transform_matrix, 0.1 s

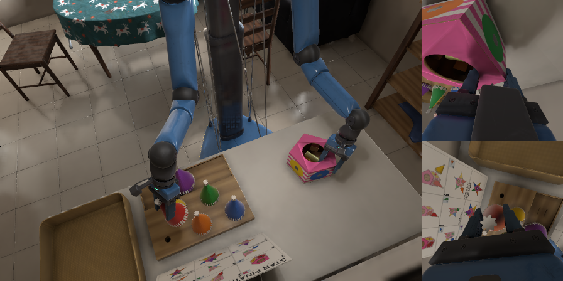R 551 -477 248, 32 -29 -90, -87 -46 -16, 46. L 558 157 90, 18 -36 -92, 89 46 0, 54. Base. Camera 900 -361 1094, -53 11 -84, 35 93 -10
right matrix: 0.366 -0.874 0.321 0.551 -0.841 -0.458 -0.287 -0.477 0.398 -0.165 -0.903 0.248; gripper: 0.046
left matrix: -0.425 0.886 0.184 0.558 0.811 0.463 -0.357 0.157 -0.402 -0.003 -0.916 0.090; gripper: 0.054
base: 0.000 0.000 0.000

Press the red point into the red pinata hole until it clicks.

right matrix: 0.342 -0.878 0.334 0.530 -0.904 -0.405 -0.138 -0.422 0.257 -0.255 -0.932 0.270; gripper: 0.043
left matrix: -0.546 0.803 0.238 0.550 0.735 0.596 -0.325 0.177 -0.402 -0.003 -0.916 0.091; gripper: 0.044
